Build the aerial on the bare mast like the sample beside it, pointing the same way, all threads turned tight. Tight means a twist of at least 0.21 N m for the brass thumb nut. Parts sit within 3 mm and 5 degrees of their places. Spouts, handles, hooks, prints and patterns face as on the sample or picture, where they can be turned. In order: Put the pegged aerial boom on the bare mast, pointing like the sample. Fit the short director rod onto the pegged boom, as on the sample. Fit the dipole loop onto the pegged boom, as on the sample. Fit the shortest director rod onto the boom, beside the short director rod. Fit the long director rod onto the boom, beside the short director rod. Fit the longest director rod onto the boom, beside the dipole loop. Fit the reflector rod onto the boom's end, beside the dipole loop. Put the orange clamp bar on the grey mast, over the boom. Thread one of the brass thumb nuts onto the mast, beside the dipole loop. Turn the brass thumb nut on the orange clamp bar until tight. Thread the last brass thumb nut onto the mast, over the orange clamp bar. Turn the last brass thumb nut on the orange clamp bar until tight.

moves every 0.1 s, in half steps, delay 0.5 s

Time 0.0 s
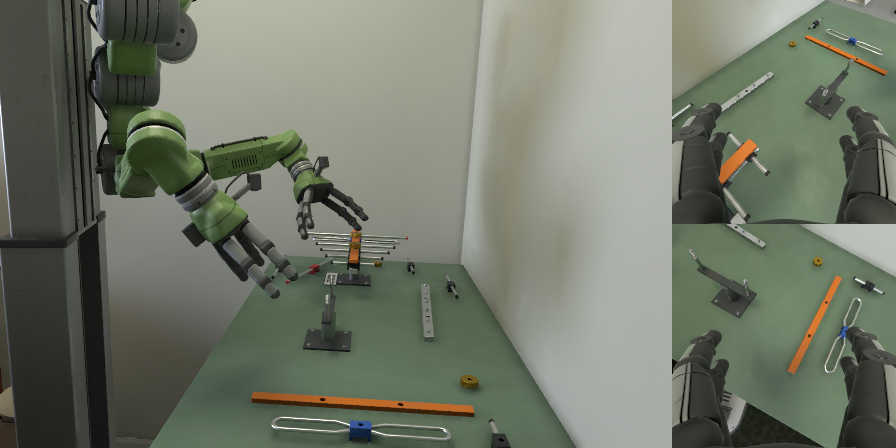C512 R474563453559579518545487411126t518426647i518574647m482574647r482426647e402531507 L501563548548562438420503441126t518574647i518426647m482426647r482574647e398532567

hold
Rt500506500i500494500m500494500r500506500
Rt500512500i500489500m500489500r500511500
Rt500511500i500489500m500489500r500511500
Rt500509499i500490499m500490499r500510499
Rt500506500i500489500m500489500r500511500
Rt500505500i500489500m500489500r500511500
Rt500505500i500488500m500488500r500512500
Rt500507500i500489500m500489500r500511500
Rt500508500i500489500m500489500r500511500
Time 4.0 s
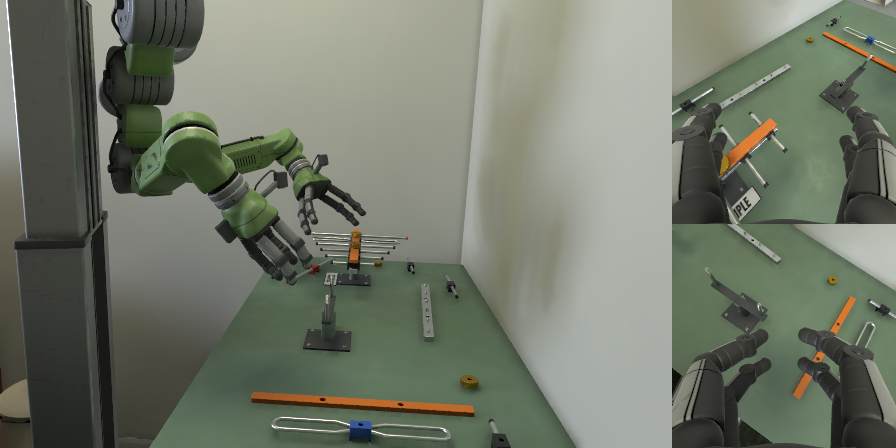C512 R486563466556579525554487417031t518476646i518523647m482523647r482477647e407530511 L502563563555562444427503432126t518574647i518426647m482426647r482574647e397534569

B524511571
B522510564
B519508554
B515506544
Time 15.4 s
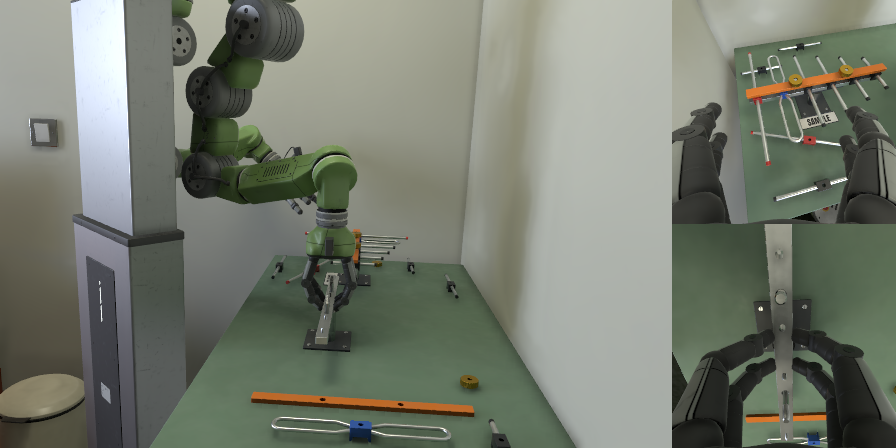C512 R500590498501600500600499493014t518484646i518514646m482514646r482485646e435536538 L485563629575562477469503405126t518574647i518426647m482426647r482574647e391535583

Rt500497500i500503500m500503500r500498500
Rt500499500
Ri500503500m500503500r500498500
Rt500499500r500498500
R500498498i500502500
R500488498
R500476500r500499500
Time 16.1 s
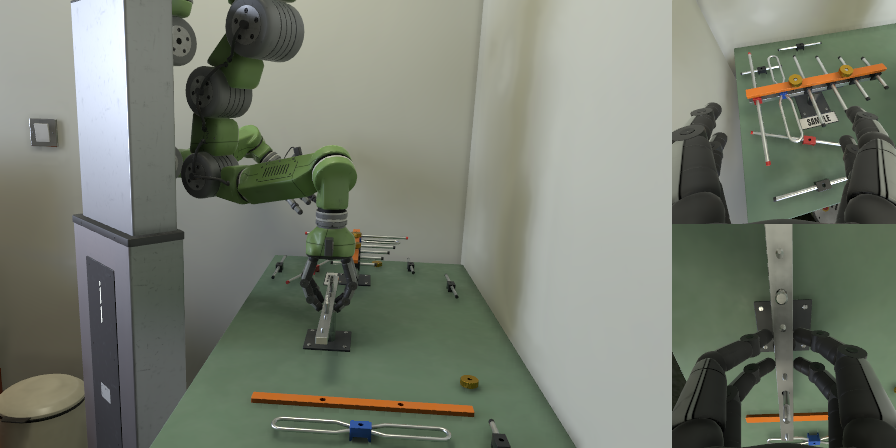C512 R500590498501600500600499493022t518480646i518518647m482518647r482482647e434536538 L485563629575562477469503405126t518574647i518426647m482426647r482574647e391535583

R500460500
R506448503t500502500i500497500m500497500r500503500e508498487
R526442516502500500500i500495499m500495499r500505499e516502466
R549444533504498501500t500509497i500485495m500485495r500515495
R569458546508498499500t500501500i500498499m500498499r500502499
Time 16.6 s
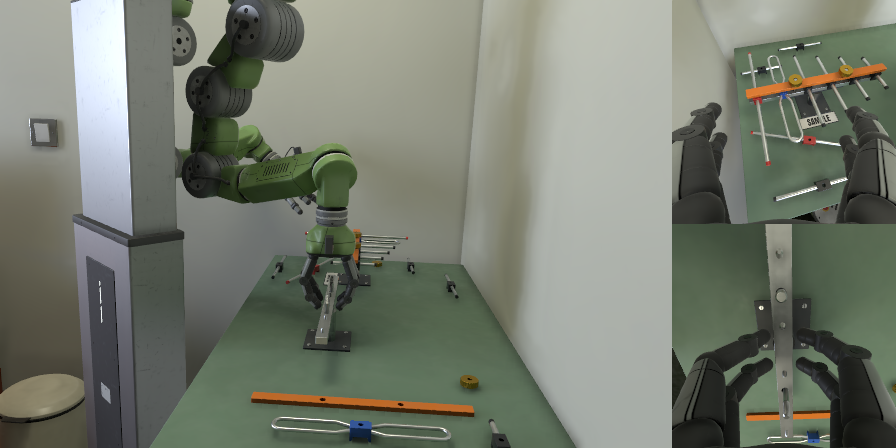C512 R500588498501600500600499493027t518479646i518521647m482521647r482479647e435536538 L485563629575562477469503405126t518574647i518426647m482426647r482574647e391535583

R580474556512498500500t500507498i500490497m500490497r500510497
R583484563518496499500t500497502i500506503m500507503r500494503
R582490567523494498500
R582498569523494498500
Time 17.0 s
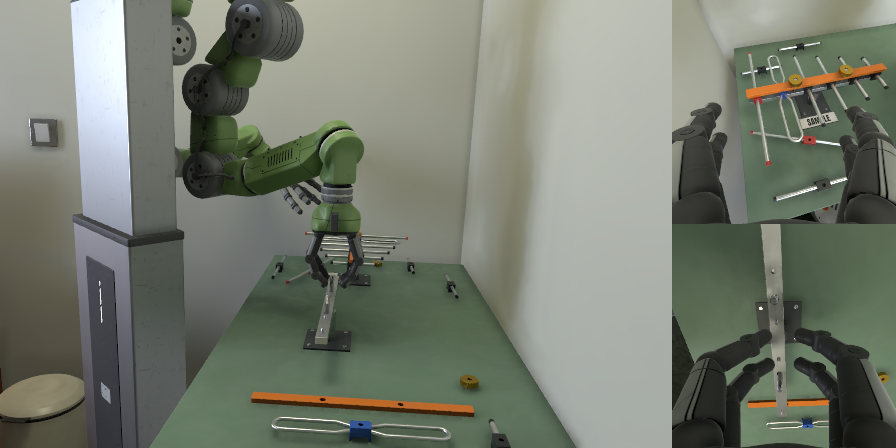C512 R504577501501600500600499493021t518481646i518518646m482517646r482482646e436535535 L485563629575562477469503405126t518574647i518426647m482426647r482574647e391534583

R579502570523496498500
R577506572525496498500m500501500
R575508573525494498500i500501500r500499500
R573512575525494498500
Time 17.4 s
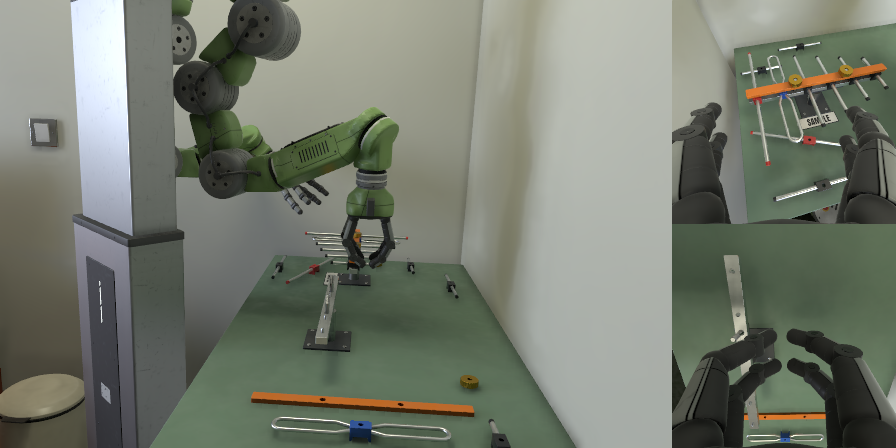C512 R521572514501599510600500496013t518484646i518513645m482513645r482487645e447533524 L485563628575562477469503405126t518574647i518426647m482426647r482574647e391534583

R570514577525496498500e563496498 Le500502500
R568516578524496500500e562498502
R564520580524496500500
R561522583525494498500
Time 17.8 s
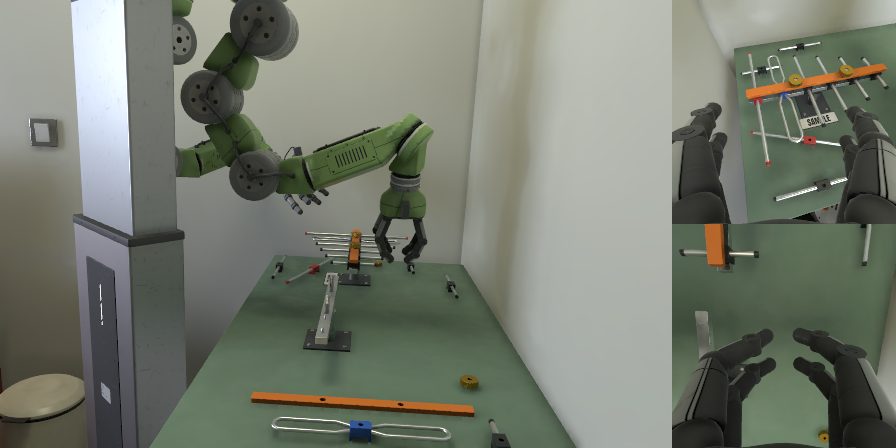C512 R538572530500597526600500500020t518482647i518517647m482518647r482483647e462532520 L485563629575562477469503405126t518574647i518426647m482426647r482574647e391534583

R557522585525496498500
R552524586525496498500
R548526587523496498500
R542528590522496500500
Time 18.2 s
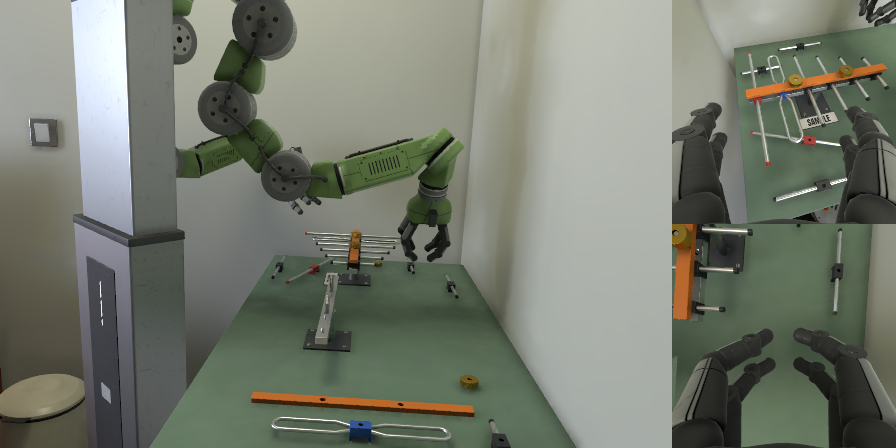C512 R552576547497591542600501504020t518482647i518518647m482518647r482482647e476532519 L485563629575562477469502405126t518574647i518426647m482426647r482574647e391535583

R535530593522496500500
R524530595522496500500
R514530598522496500500
R498528597518498499500
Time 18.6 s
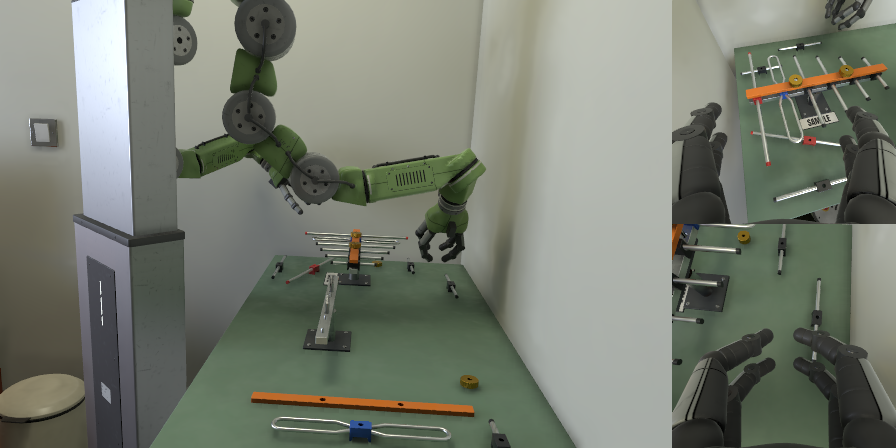C512 R566581569494581558600501509020t518482647i518518647m482518647r482482647e493533523 L486563629575563477469503405126t518574647i518426647m482426647r482574647e391535583

R482526594514498498500
R466520583510500500500
R456512566506500499500
R460506542504500499500
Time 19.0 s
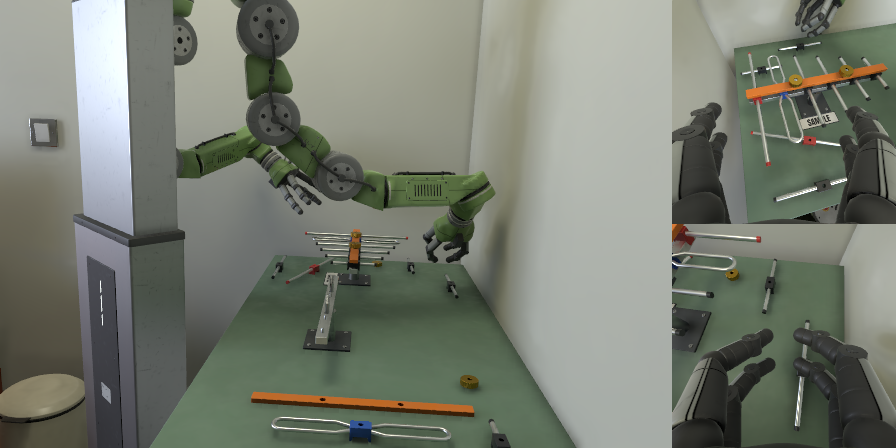C512 R571588590490571570599501513020t518482647i518518647m482518647r482482647e503532529 L486563629575563477469503405126t518574647i518426647m482426647r482574647e391535583

R474502522
R487500508
hold
hold
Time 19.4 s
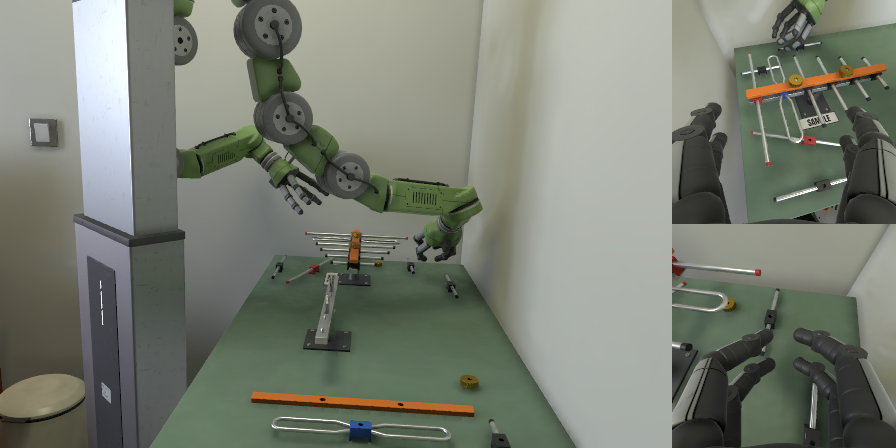C512 R566591607488565575599501515020t518482647i518518647m482518647r482482647e504532533 L486563629575563477469503405126t518574647i518426647m482426647r482574647e391535583

hold
R496504501
R491510507
R484522510500502498500
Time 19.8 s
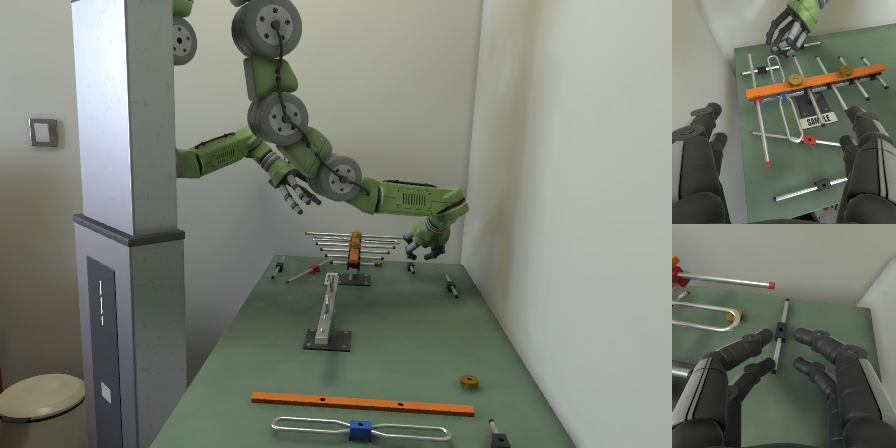C512 R561592612488565576599501515020t518482647i518518647m482518647r482482647e500534534 L485563629575562477469503405126t518574647i518426647m482426647r482574647e391535583

R482532513
R482534511
R488530508t500503500i500497500m500497500r500503500
R493524503t500505500i500494500m500495500r500505500
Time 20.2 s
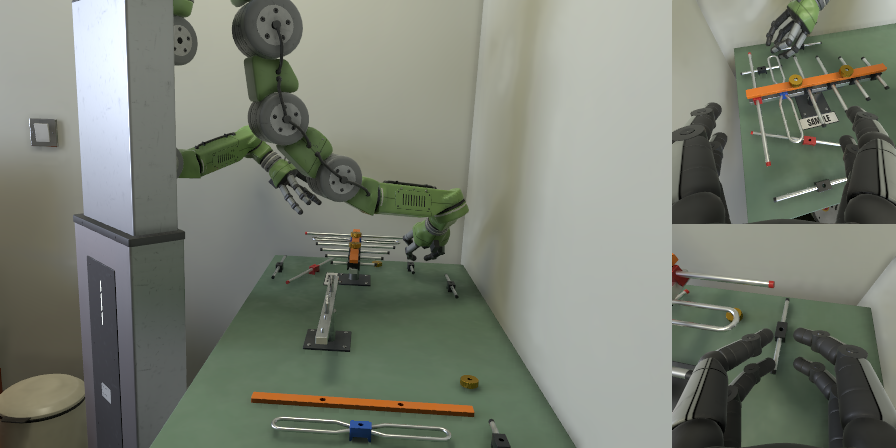C512 R561593613489564576599501515020t518482647i518518647m482518647r482482647e499534535 L486563629575562477469503405126t518574647i518426647m482426647r482574647e391535583

R498516500t500505500m500495500r500505500
Rt500505500i500494500m500494500r500506500
R498500500t500505500i500494500m500494500r500506500
R498498500t500505500i500494500m500494500r500506500
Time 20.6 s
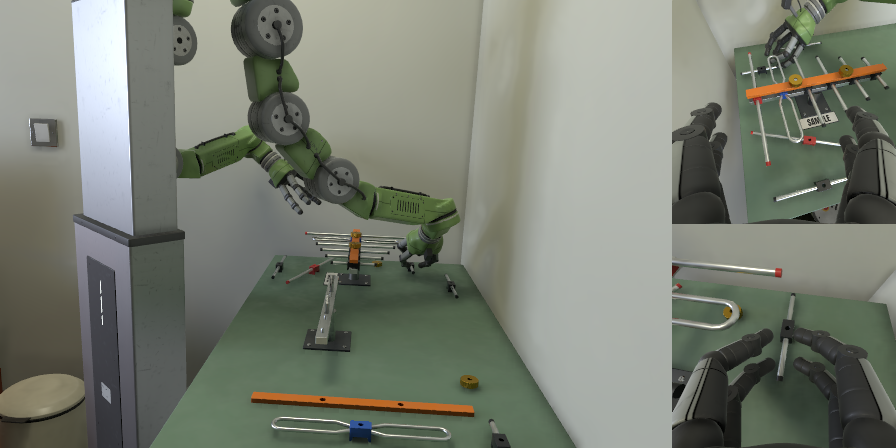C512 R558600615490564576599500514020t518482647i518518647m482518647r482482647e498535535 L485563629575562477469503405126t518574647i518426647m482426647r482574647e391535583

Rt500505500i500494500m500499500r500501500
Ri500498500m500497499r500503499
Rt500503498i500494497m500491496r500509496
Rt500507495i500488493m500484493r500516493
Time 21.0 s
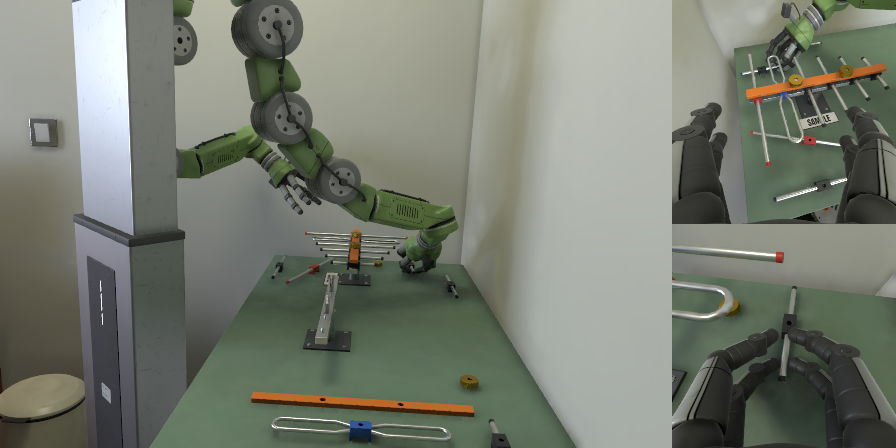C512 R558603615490564576599500514005t518489647i518510647m482511647r482489647e499535536 L486563629575562477469503405126t518574647i518426647m482426647r482574647e391535583

Rt500507496
Rt500502499i500497498m500493497r500507497
Rt500501500i500498499
hold
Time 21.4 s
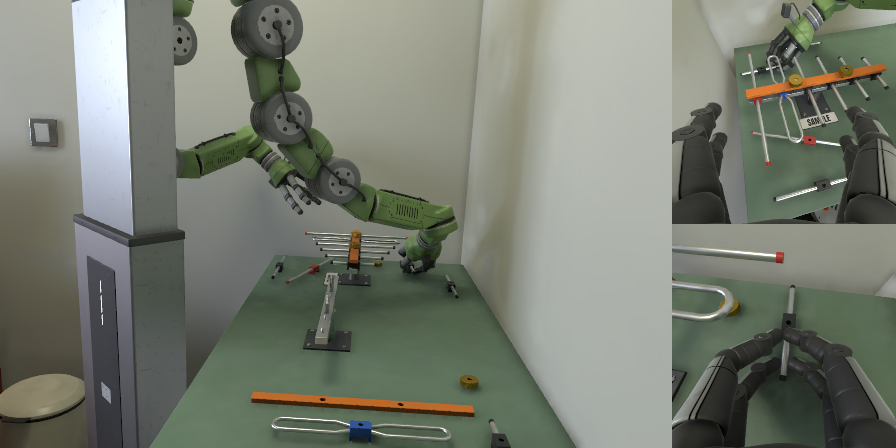C512 R557603615490564576599500514000t518493647i518507647m482511648r482489648e499535536 L485563629575562477469503405126t518574647i518426647m482426647r482574647e391535583

R499498494t500501499
R500498488
R502498476
R504498464
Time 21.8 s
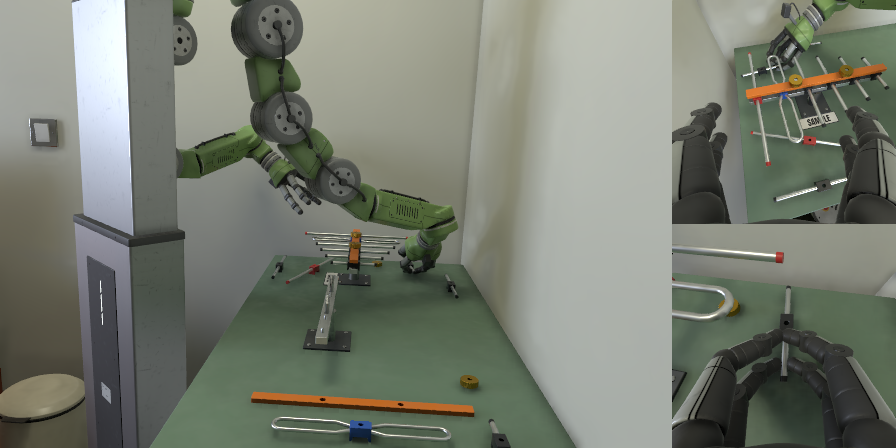C512 R557603615490564576599500514000t518493646i518506646m482510647r482490647e499535536 L486563629575562477469503405126t518574647i518426647m482426647r482574647e391535583

R504498454t500502499
R505498448
R507498446
R509498447
R506500452
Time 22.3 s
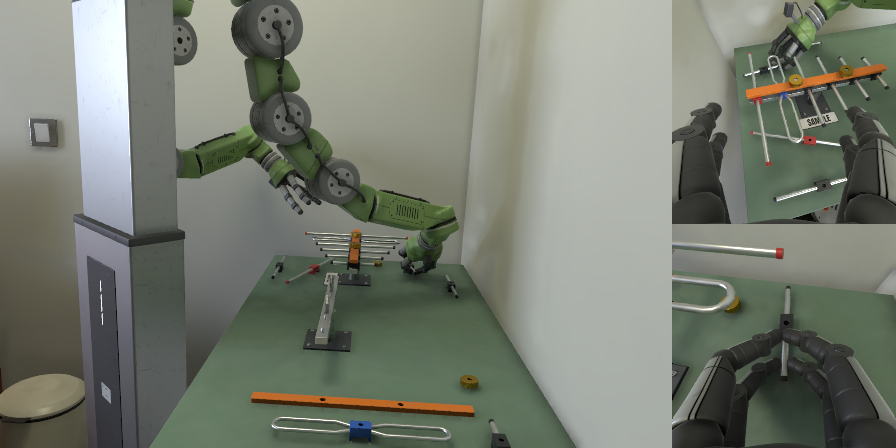C512 R558603613490564576599500514000t518492646i518506646m482510647r482490647e498536535 L486563629575562477469503405126t518574647i518426647m482426647r482574647e391535583

R505500460
R503500472
R501498484
R499498492
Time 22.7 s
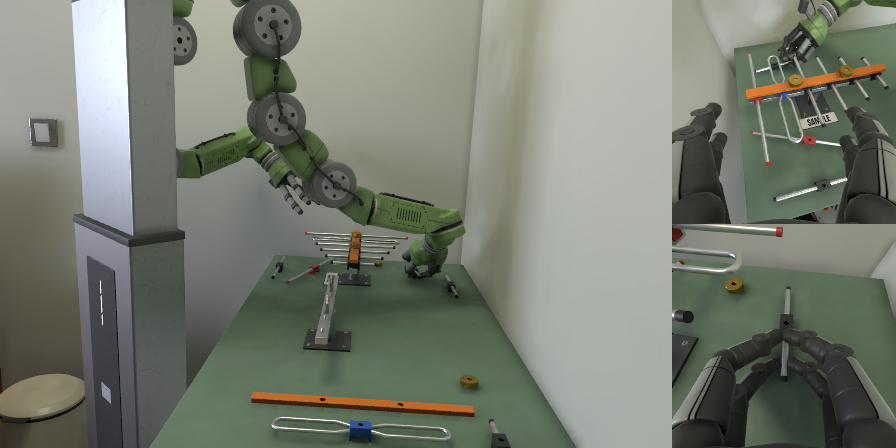C512 R560603602490564576599500514000t518493646i518506646m482510647r482490647e497537530 L485563629575562477469503405126t518574647i518426647m482426647r482574647e391535583

hold
hold
hold
Rt500501500i500498499m500494498r500506498
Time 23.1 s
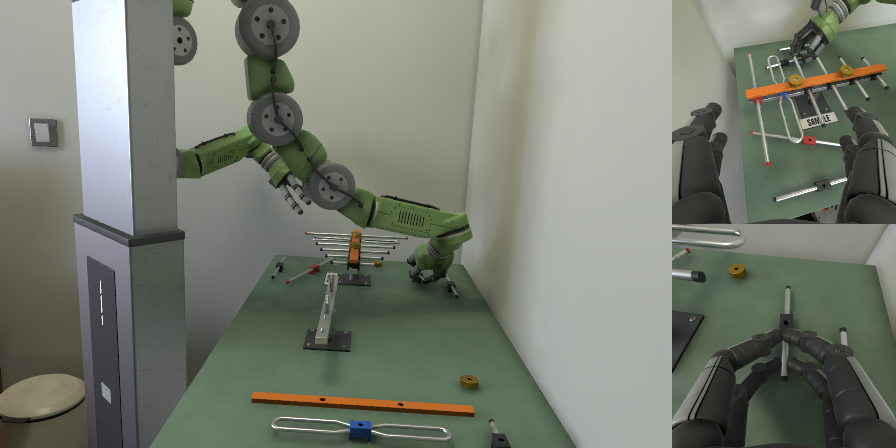C512 R561603593490564576599500514000t518493646i518506646m482510647r482490647e497537527 L486563629575562477469503405126t518574647i518426647m482426647r482574647e391535583

Rt500496501i500504500m500500499r500500499
Rt500491501i500510501m500505500r500494500
Rt500490501i500512501m500507500r500492500
Rm500507500r500493500
Rm500504500
hold
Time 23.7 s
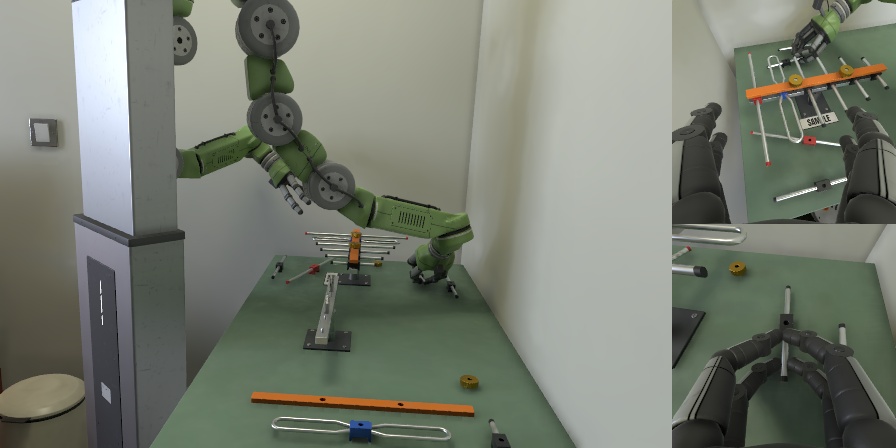C512 R561603592490564576599500514000t518492646i518506646m482510647r482490647e497537527 L486563629575562477469503405126t518574647i518426647m482426647r482574647e391535583

hold
R498494500
R498484498
R499470494
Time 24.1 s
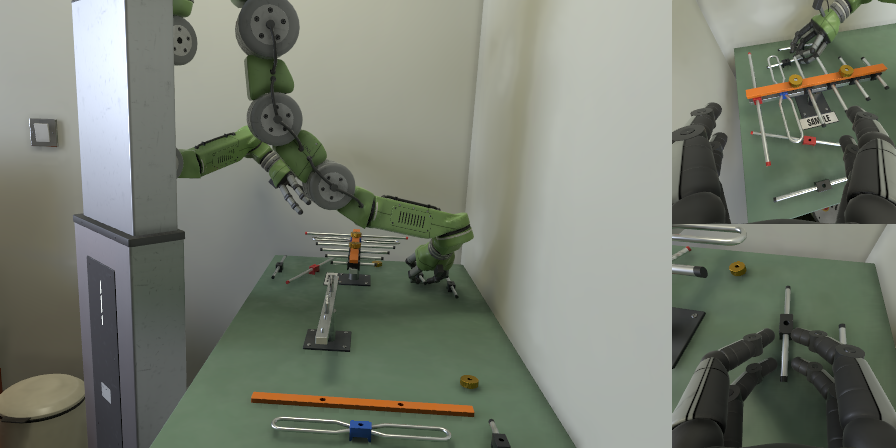C512 R561603592490564576599500514018t518482647i518517647m482517647r482483647e497537527 L486563629575562477469503405126t518574647i518426647m482426647r482574647e391535583

R497456491
R497452504502504500500t500496500i500504500m500504500r500496500
R496458526502508500500
R496470538500508500500
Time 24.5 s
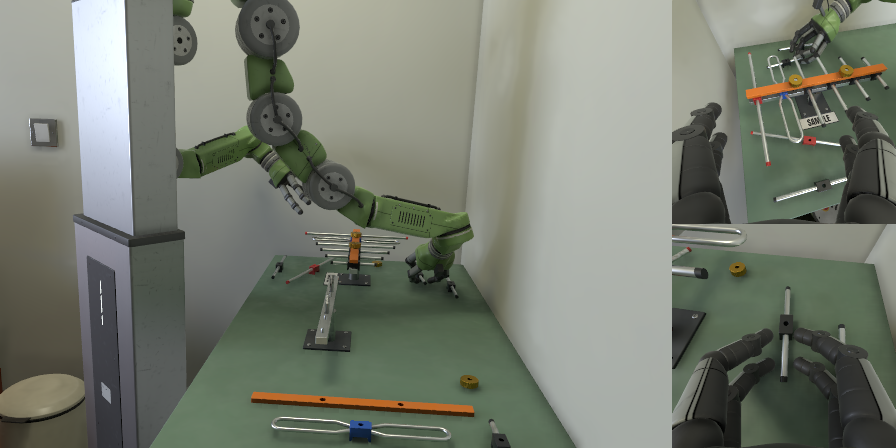C512 R561602592490564576599500514021t518482647i518518647m482518647r482481647e496537527 L486563629575562477469503405126t518574647i518426647m482426647r482574647e391535583

R497486532500506500500
R497496520
hold
hold
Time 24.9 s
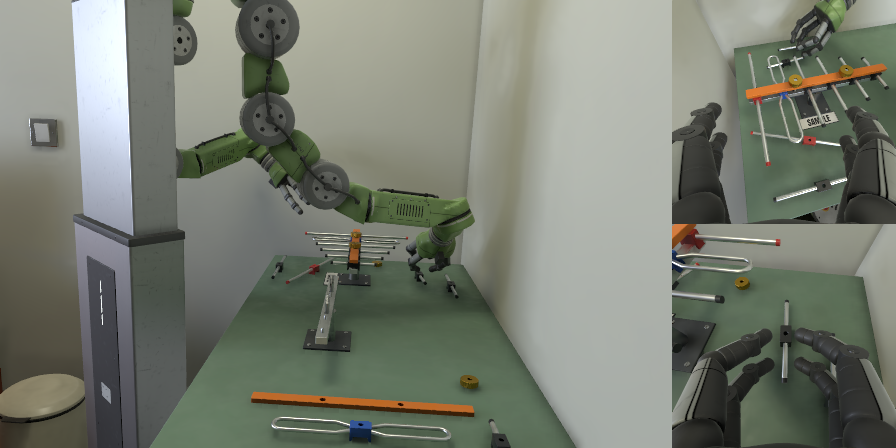C512 R561594593491564576599500511025t518479647i518520647m482520647r482480647e494537526 L486563628575562477469503405126t518574647i518426647m482426647r482574647e391535583

hold
hold
R497504504
R496512510500502500500
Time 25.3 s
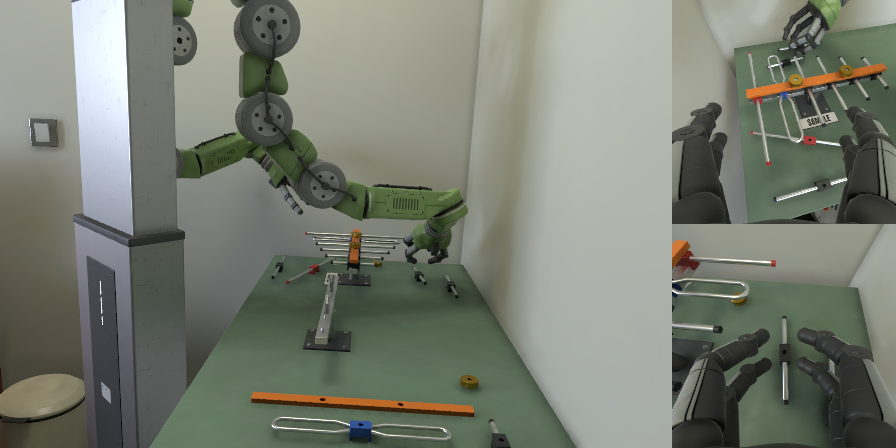C512 R561591599494564576600500508029t518478647i518522647m482522647r482478647e492537528 L486563629575562477469502405126t518574647i518426647m482426647r482574647e391535583

R497522516
R497532518
R498536514
R498532510t500504500i500497500m500496500r500503500
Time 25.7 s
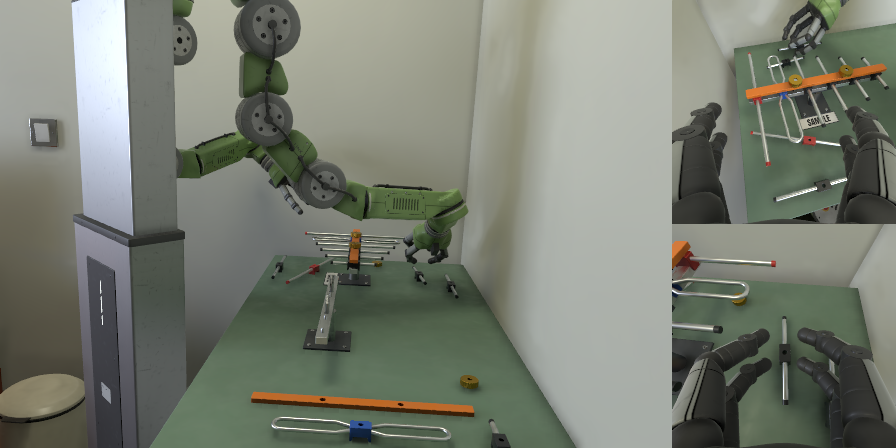C512 R561591599494564577600500508029t518478647i518522647m482522647r482478647e492537528 L485563628575562477469503405126t518574647i518426647m482426647r482574647e391535583

R497522504t500506500i500494500m500494500r500506500
R498514502t500506500m500494500
R498506500t500506500i500494500m500494500r500506500
Rt500506500i500494500m500494500r500506500
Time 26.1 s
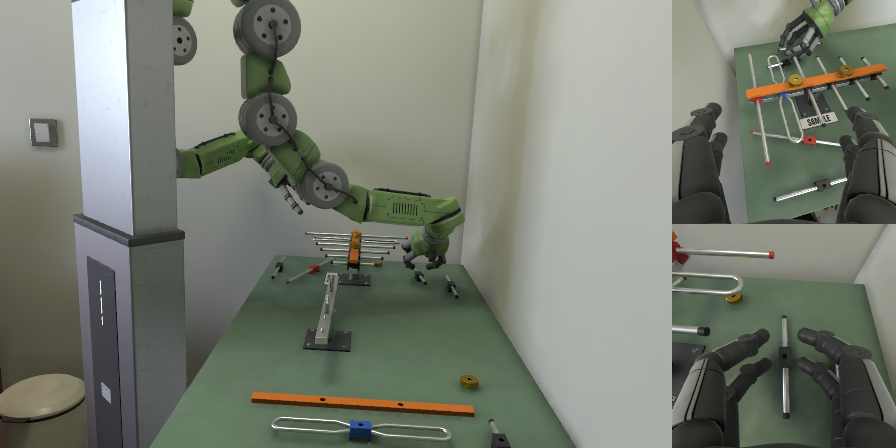C512 R560597602494564577600500507029t518478647i518522647m482522647r482478647e493537529 L486563629575562477469503405126t518574647i518426647m482426647r482574647e391535583

Rt500506500i500494500m500497500r500503500
Rt500506500i500494500m500499499r500501499
Rt500506500i500494500
Rt500505500i500494500
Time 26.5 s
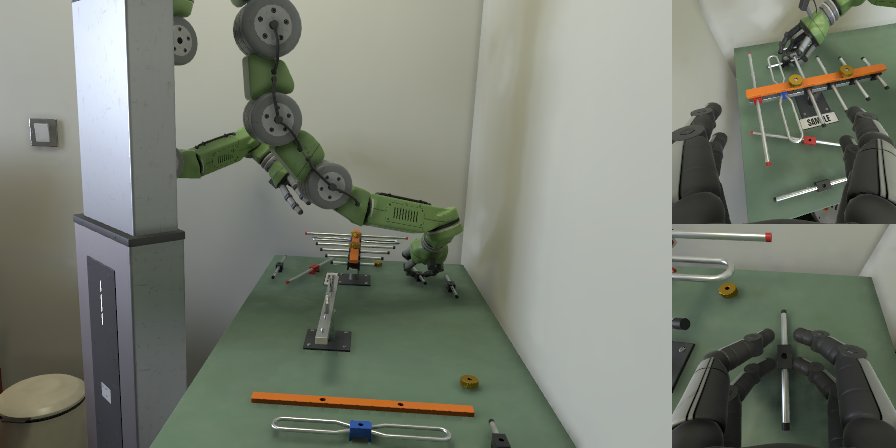C512 R560602603494564577600500507017t518484647i518517647m482517647r482483647e495537530 L486563629575562477469503405126t518574647i518426647m482426647r482574647e391535583

Rt500502498i500497498m500495498r500505498
Rt500508495i500488493m500484494r500515494
Rt500510494i500486492m500482493r500517493
Rt500502499i500497499m500493498r500506498
